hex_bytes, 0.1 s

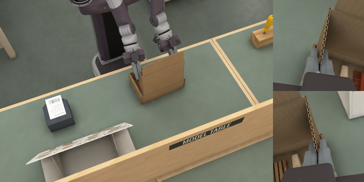R -41 1224 842, 21 66 -72, -96 0 -28, 6. L 143 1223 922, 40 66 -64, -84 -1 -54, 6. Base. Camera 1380, -4 85 53, 100 4 0

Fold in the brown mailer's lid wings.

7AB80A7E68138D4815FFF7AA7F87EA7EB8D67E9FFF800800800
